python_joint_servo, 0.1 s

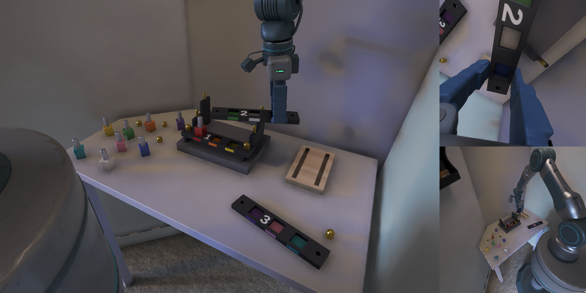R joints 20 51 92 -10 33 58, 604 -237 157, 4 -11 -99, 94 33 0, 43. Torso joints 293. Camera 7 -354 475, 73 35 -59, 42 -91 -1
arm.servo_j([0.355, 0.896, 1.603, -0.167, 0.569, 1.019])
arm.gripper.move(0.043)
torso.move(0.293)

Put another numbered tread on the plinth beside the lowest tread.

arm.servo_j([0.262, 0.881, 1.632, -0.212, 0.593, 1.419])
arm.gripper.move(0.033)
